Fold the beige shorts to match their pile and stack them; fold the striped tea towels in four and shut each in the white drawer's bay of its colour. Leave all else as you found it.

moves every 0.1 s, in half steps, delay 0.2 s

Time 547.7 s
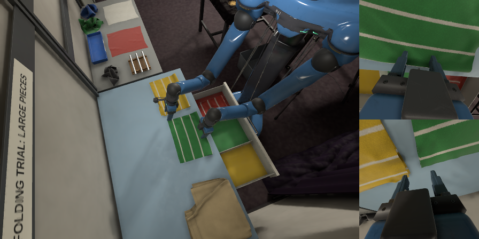C566 R472744365477596482528488405059e538724423 L524755340480598495473500596059e607724369

R506498490
R513498477503498496500
R519500460506498494500
R524500448508500493500
R528502442509500491500
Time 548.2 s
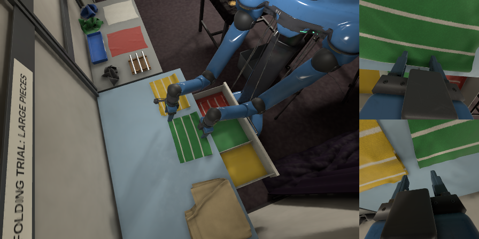C566 R473744363478596482528489405059e538723422 L524755340480598495473500596059e607724369

R531502440509498491500
R531502440509498491500
R529504441509498491500
R529506441509500488500
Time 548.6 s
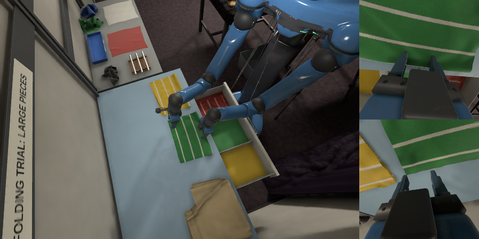C566 R479744350485598489528494404059e537717412 L524755340480598495473500596059e607724369

R529510441509500488500
R527518445508500489500
R523526454503500489500
R515530469502500492500
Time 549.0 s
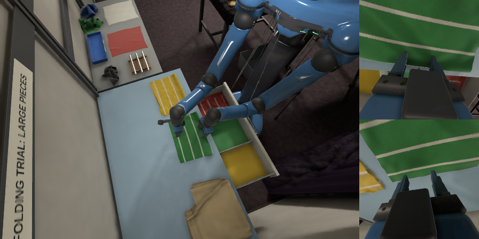C566 R486746337493600497528499404059e536706402 L524755340480598495473500596059e607724369

R508530485
R502524492499500498500
R501518497499500498500
R500508500
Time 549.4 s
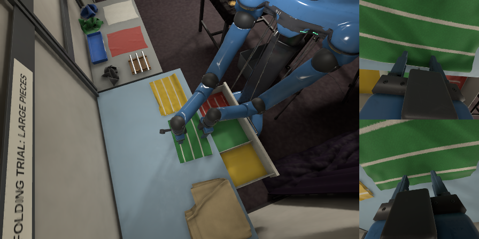C566 R489753330499600500528500404059e535698396 L524755340480598495473500596059e607724369

hold
hold
hold
R500502500 L500502500
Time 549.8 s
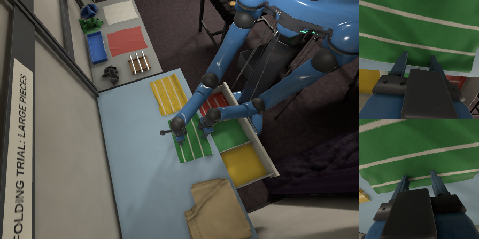C566 R490755329500600500528500404059e535698395 L524755340480598495473500596059e607724369

R500504500
R500504500 L500502500
R500504500 L500504500
R500506500
R500506500500500500493 L500504500500500500493
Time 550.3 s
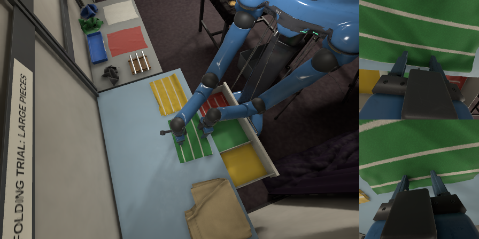C566 R490756329500600499528500404059e535698396 L524755340480598494473500596059e607724369

hold
hold
R500508500501500497504 L500506500500500500504
hold
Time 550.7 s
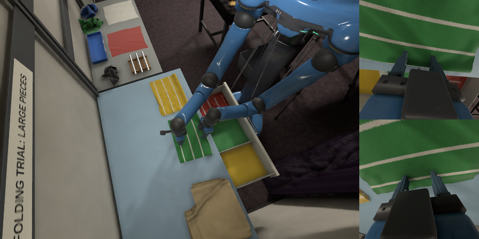C566 R490756329499600499528500404059e535698395 L524755340480598494473500596059e607724369

R500506500500500500500
R500508500500500500495 L500506500500500500495
hold
R501506502
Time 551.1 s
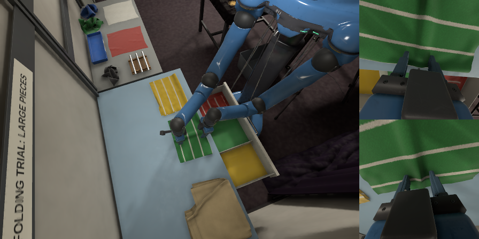C566 R490756329499600500528500404053e535697395 L524755340479598494473500596053e607724369

hold
R500506500
hold
R500506500500500500494 L500506500502500499495
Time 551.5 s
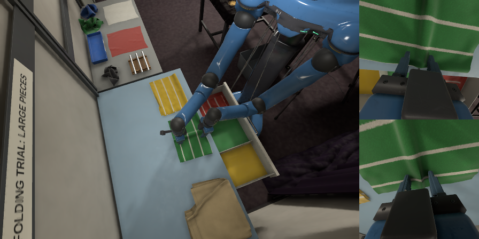C566 R490756330500600499528500404048e535698395 L524755340479598494473500596048e607724369

hold
hold
hold
R500506500501500497496 L500506500500500500494
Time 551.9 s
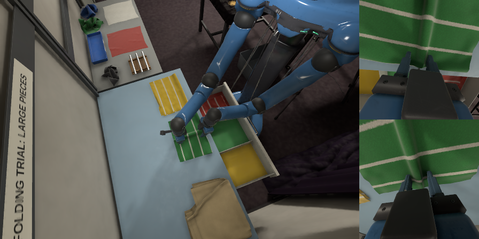C566 R490756329499600499528500404042e535698395 L524755340479598494473500596043e607724369

hold
R500506500500500500500
hold
R500506500500500500493 L500506500500500500495
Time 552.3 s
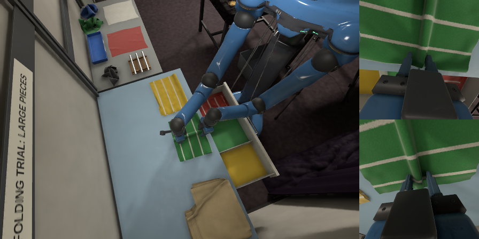C566 R490756329500600500528500404038e535697395 L524755340479598494473500596037e607724369

hold
hold
hold
R501508502502500499496 L500504500501500497495
hold
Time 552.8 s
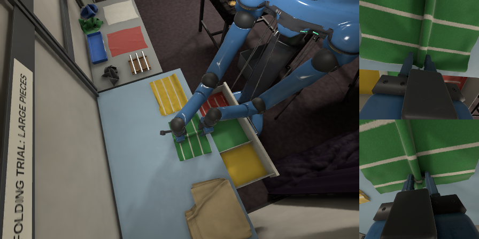C566 R490756329499600499528500404032e535698395 L524755340479598494473500596032e607724369

R500508500499500498493 L500506500500500500494
hold
R499506503502500499495 L500506500500500500495
hold
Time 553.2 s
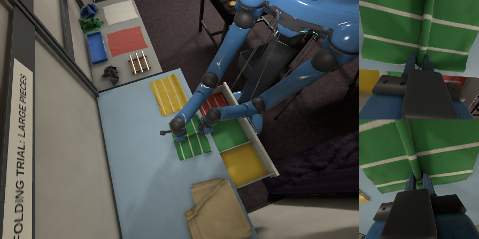C566 R490756329500600499528499404022e535698395 L524755340479598494473500596022e607724369

R500508500500500500494 L499506498502500499493
hold
hold
hold
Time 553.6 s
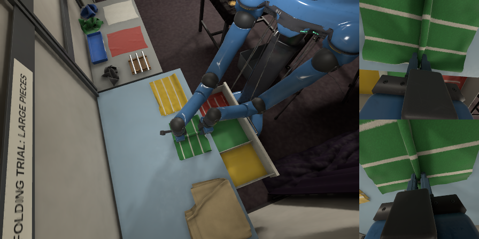C566 R490756329499600499528499404013e535698396 L524755340479598495473500596013e607724369

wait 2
R500506500502500499493 L501506497500500500494
R500506500502500499493 L501506497500500500494
R500506500500500500493 L502506499499500498494
L502506499499500498494
L502506499500500500495
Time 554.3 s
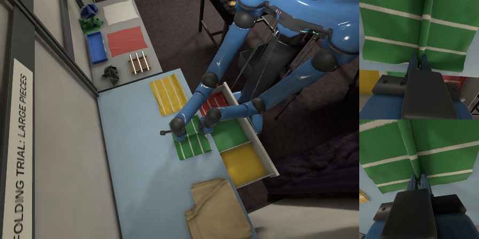C566 R490756329499600500528500404013e535697395 L524755340479598495473500596012e607724369

R499506503501500497494 L502506499500500500495
R501506502502500499494 L501506497500500500495
R500506500502500499495
hold
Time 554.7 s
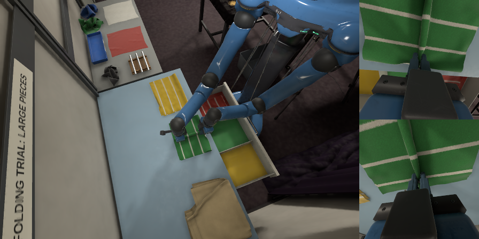C566 R490756329500600499528499404011e535698395 L524755340479598494473500596010e607724369

hold
R501506502500500500500
hold
hold
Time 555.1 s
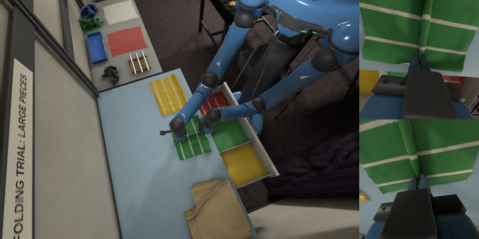C566 R490756329500600500528500404011e535698395 L524755340479598494473500596010e607724369

hold
R500496500e500488500 L502496499e500490500
R500480500e500472500 L502480499e500474500
R500462500e500460500 L500462500e498460501
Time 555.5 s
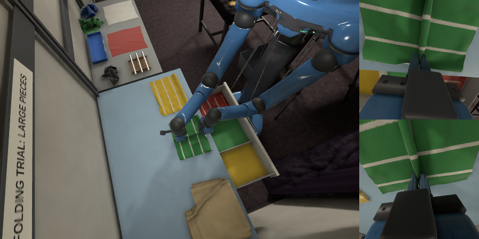C566 R490756329500600499528499404011e535698395 L524755340479598494473500596010e607724369

R501450502e500458500 L501452502e497456499
R501450502e500458500 L501452502e497456499
R498462501e500458500 L501460502e500458500
R498478501e500466500 L500476500e500468500
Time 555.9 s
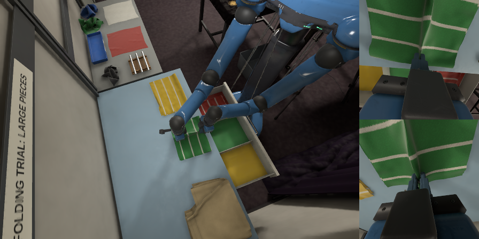C566 R490749329500600500528500404011e535690395 L524748340479598494473500596003e607717369

hold
hold
hold
hold
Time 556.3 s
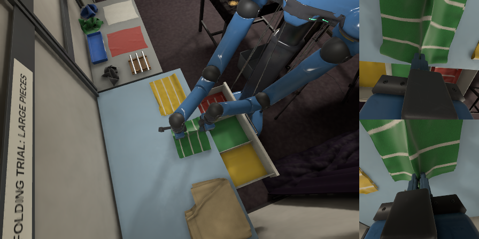C566 R490743330500600500528500404011e535684396 L524742340479598494473500596003e607710369

hold
hold
R500492500e500492500 L502492499e500492500
R500478500e500480500 L502480499e500480500
R500464500e500466500 L501464502e498466501
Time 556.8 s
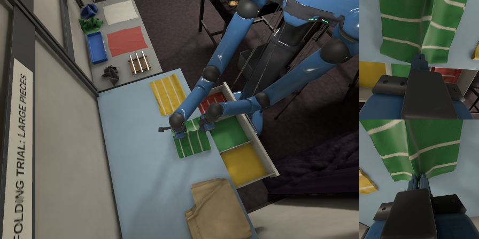C566 R490743330500600500528500404011e535683396 L524742340479598494473500596003e607710369

R500452500e500458500 L501452502e497458499
R500446500e500458500 L501446502e495454498
R501454502e500460500 L503454501e497458499
R500458500e500460500 L502458499e500458500
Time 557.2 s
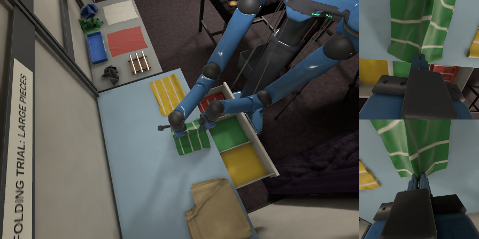C566 R489736329500600500528500404011e535677395 L524735340479598494473500596003e607704369

R500458500e500458500 L500460500e497458499
R500458500e500458500 L500458500e498458501
R500460500e500458500 L501458502e500458500
R500460500e500458500 L503458501e500458500
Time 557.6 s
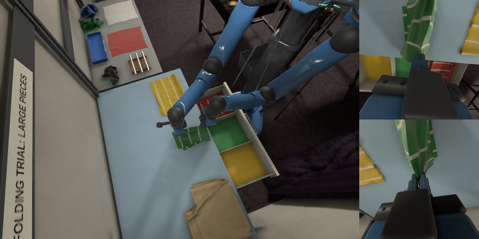C566 R489726330500600500528500404011e535668395 L524725340479598494473500596003e607694369

R500464500e500458500 L503466501e500460500
R500478500e500468500 L500480500e503468501
R500492500
hold
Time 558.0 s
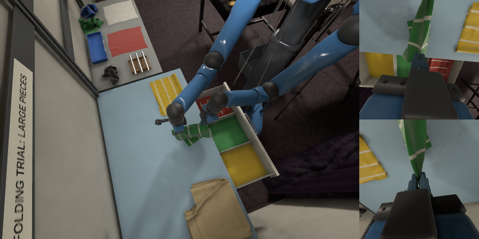C566 R489717329500600500528500404011e535659395 L524716340479598494473500596003e607685369

hold
hold
hold
hold
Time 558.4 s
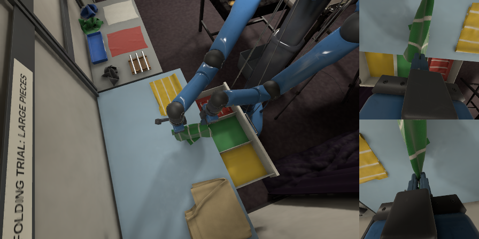C566 R489716329500600500528500404011e535657395 L524716340479598494473500596003e607683369

L503498501
hold
hold
hold
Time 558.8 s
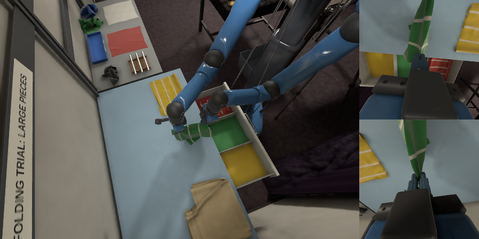C566 R489716329500600500528500404011e535657395 L524716340479598494473500596003e607684369

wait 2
L501498502
R500492500e500494500 L501492502e497492499
R500478500e500480500 L500478500e497478499
R500464500e500466500 L500464500e497464499
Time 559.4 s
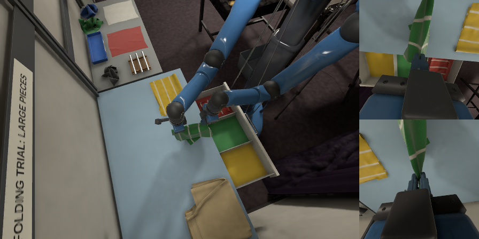C566 R489716329500600500528500404011e535657395 L524716340479598494473500596003e608684369

R501454502e500460500 L503454501e497458499
R501448502e500460500 L503448501e497456499
R501450502e500460500 L503450501e497456499
R500458500e500458500 L501458502e498458501
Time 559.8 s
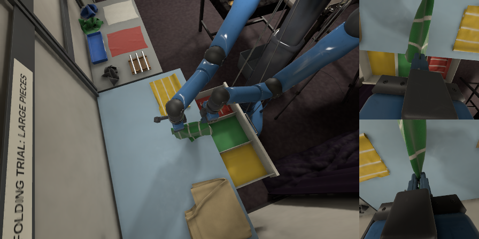C566 R489709329500600500528500404011e535650395 L524708340479598494473500596003e607677369

R500460500e500458500 L500460500e498458501
R500460500e500458500 L500460500e498458501
R500456500e500458500 L500456500e497458499
R500458500e500460500 L503458501e498458501
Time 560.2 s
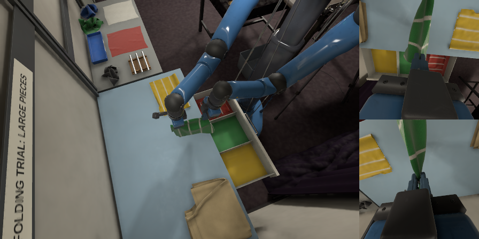C566 R490699330500600500528500404011e535641395 L524698340479598494473500596003e607667369

R500460500e500460500 L503460501e500460500
R501464502e500460500 L501464502e500460500
R500472500e500460500 L501472502e501462502
R500486500e500476500 L501486502e501478502
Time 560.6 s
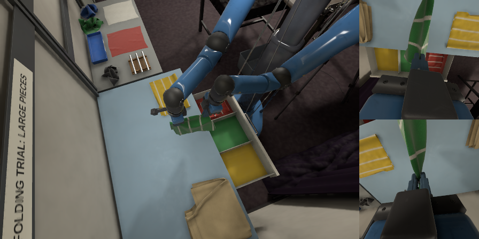C566 R489690329500600500528500404011e535632395 L524689340479598494473500596003e607658369

hold
hold
hold
hold
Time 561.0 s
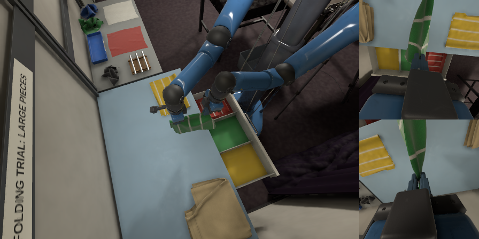C566 R490686330500600500528500404011e535627395 L524686340479598494473500596003e608653369

L502498499
hold
hold
hold
hold
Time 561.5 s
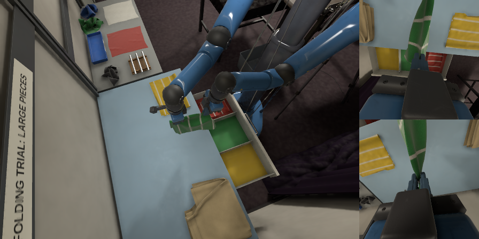C566 R490686330500600500528500404011e535627395 L524686340479598494473500596003e608653369

R500500500500500500519
hold
hold
hold
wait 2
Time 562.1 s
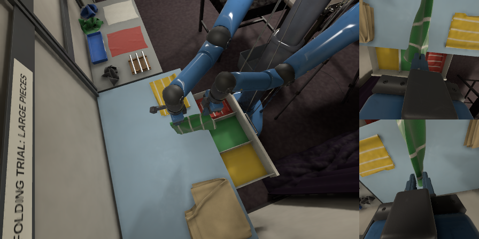C566 R489686329500600500528500404027e535627395 L524686340479598494473500596003e608653369

hold
R500496500
R501494502
R499490503498502501500
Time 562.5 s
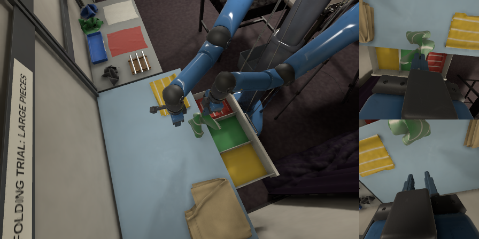C566 R489686329500600500528500404030e535627395 L524686340479598494473500596003e608653369

R498488505497504504500
R498480508495506507500
R498476513493510508500
R496480518491514509500
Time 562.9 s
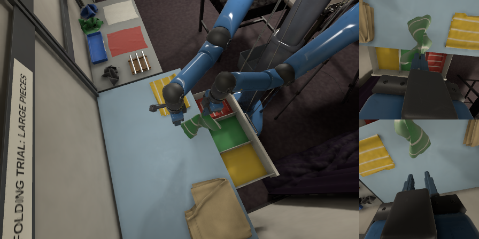C566 R489684330499600499527499404030e535629396 L524686340479598494473500596003e608653369

R493488524490516510500
R493496533489520508500
R493502542489524508500
R493504549488526507500
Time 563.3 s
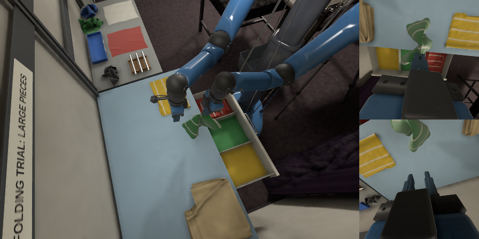C566 R488680334491599492518494402030e539638402 L524686340479598494473500596003e608653369

R494502551488528504500
R498502551488528502500
R500504550489530501500
R502508546489530501500
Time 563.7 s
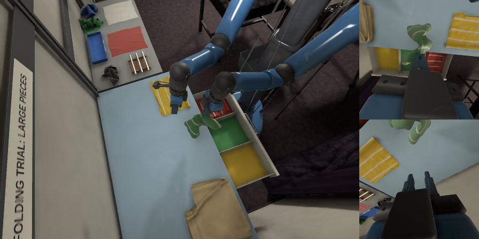C566 R486681344484598485498485401030e542649412 L524686340479598494473500596003e608653369

R508508544489530501500
R513512541489530501500
R515514540489528501500
R517516541489528501500
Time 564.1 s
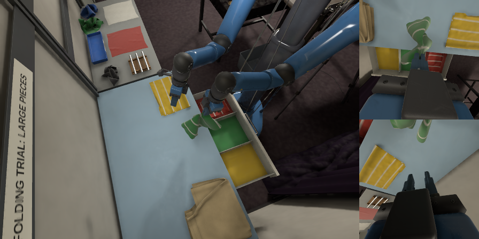C566 R487682354479596480476476406030e547657422 L524686340479598494473500596003e608653369

R521520539489530501500
R524522537489528501500
R525522534488528499503
R526524531487528500500
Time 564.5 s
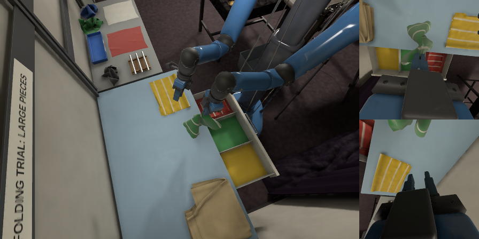C566 R490686363473594478456467416030e554664431 L524686340479598494473500596003e608653369

R527524529488528502505
R528522526487528500500
R526522522487526500508
R527522520487526500500
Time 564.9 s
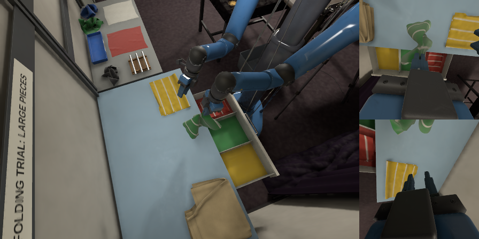C566 R497692371467591475438459434033e565670443 L524686340479598494473500596003e608653369

R527520517487528500503
R526520515485528501500
R528520514484526500503
R530520513484524500500
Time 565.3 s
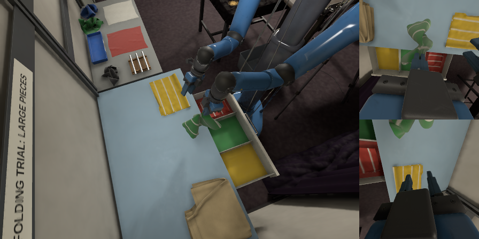C566 R502696375462588473427453450041e571672449 L524685340479598494473500596003e608653369

R529518512485524501500
R528518510487524500500
R526516506487522500500
R524514503488518499500
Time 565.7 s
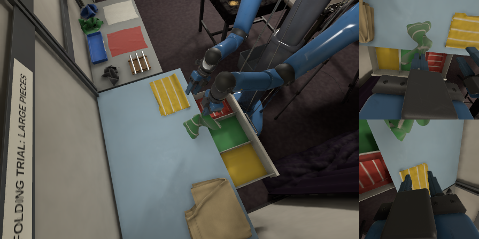C566 R508700378456585470419448472044e578673458 L524685340479598494473500596003e608653369

R522514502490516499500
R517512502491514500500
R514508501494510501500
R510504501496506500500
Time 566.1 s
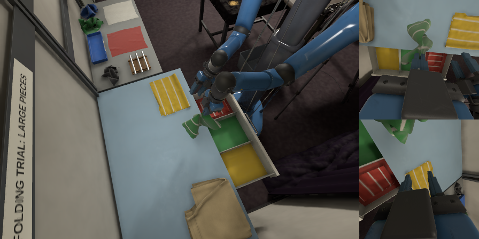C566 R514704379452582470416447489044e582673464 L524685340479598494473500596003e608653369

R505502502497504499500
hold
hold
R500500500
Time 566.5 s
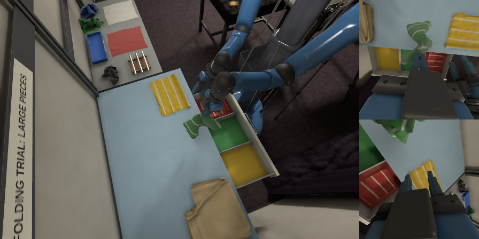C566 R516705379450581470416446496044e583673466 L524685340479598494473500596003e608653369

hold
hold
R503500501498502501500
R506500499496504502503
R511500499492508502500
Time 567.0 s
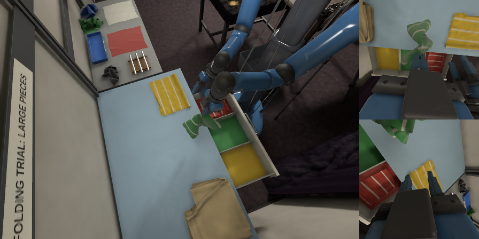C566 R516705379450581470416446497044e583673466 L524686340479598494473500596003e608653369

R515500499488512504506
R520500498485516506500
R521500498483518507510
R523500497481520508500
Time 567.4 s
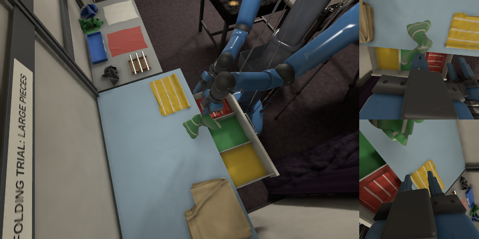C566 R518705379445578468417445507044e584673469 L524686340479598494473500596003e608653369

R525502496479522507513
R525502496477520508500
R527502495477520508504
R527500495476518506500
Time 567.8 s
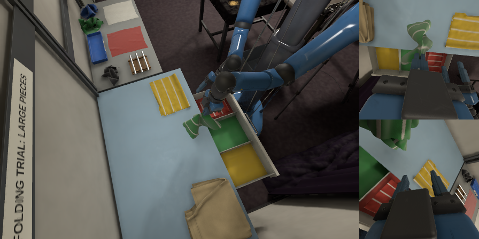C566 R524706378436569466423443528059e584672474 L524685340479598494473500596003e608653369

R526500493476514506504
R528502489474512507500
R531502481473510508505
R531500474471508509500
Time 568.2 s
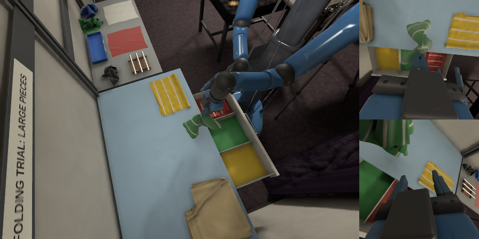C566 R531706377427557462432447550067e582671478 L524685340479598494473500596003e608653369

R531500469471506509504
R528502467470504507500
R523502467470504507504
R518500465469504505500
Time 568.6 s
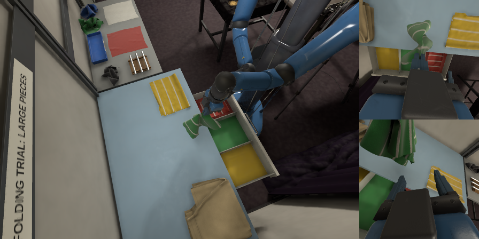C566 R537706371422545456437454563076e580672477 L524685340479598494473500596003e608653369

R511500467469504505500
R504500470470506503500
R501500472469506501500
R499500473471506502500
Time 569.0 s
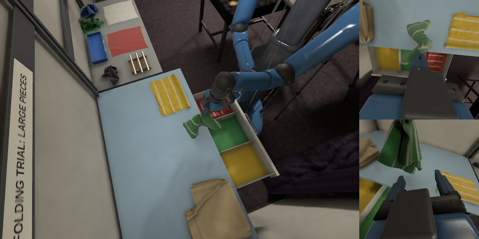C566 R540706364419530450442468575080e579672472 L524685340479598494473500596003e608653369

R499500473473508501503
R497500474474508498500
R498500476477506499500
R498500480479504500500
